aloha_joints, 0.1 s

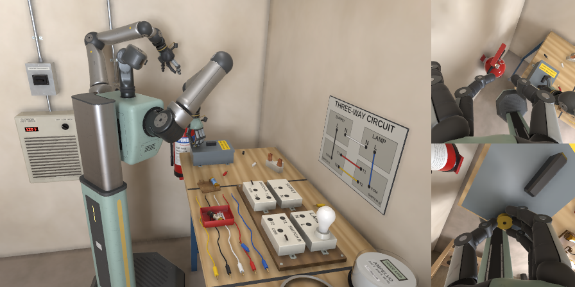R joints 137 16 -124 126 -51 27 -77, 401 -73 102, 0 -3 -100, 2 -100 3, 23, tips 0 -18 144, 23 13 145, 0 22 147, -23 12 144. L joints 166 35 -117 106 -75 35 -118, 503 168 448, 54 -10 -84, -16 -99 1, 27, tips 0 24 145, 23 -102 129, 0 -22 146, -23 -103 129. Torso joints 681. Base. Camera -702 -1111 721, 72 58 -38, 64 -77 2
[2.898, 0.606, -2.038, 1.848, -1.301, 0.617, -2.065, 0.22, 0.000, 0.024, 0.145, 0.023, -0.102, 0.129, 0.000, -0.022, 0.146, -0.023, -0.103, 0.129, 2.397, 0.280, -2.165, 2.197, -0.894, 0.471, -1.336, 0.18, 0.000, -0.018, 0.144, 0.023, 0.013, 0.145, 0.000, 0.022, 0.147, -0.023, 0.012, 0.144, 0.681, 0.000, 0.000, 0.000]

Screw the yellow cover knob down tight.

[2.899, 0.607, -2.037, 1.850, -1.300, 0.616, -2.064, 0.22, 0.000, 0.024, 0.145, 0.023, -0.102, 0.129, 0.000, -0.022, 0.146, -0.023, -0.102, 0.129, 2.354, 0.302, -2.124, 2.179, -0.955, 0.475, -0.839, 0.06, 0.000, -0.010, 0.141, 0.023, 0.015, 0.145, 0.000, 0.014, 0.145, -0.023, 0.014, 0.145, 0.682, 0.000, 0.000, 0.000]
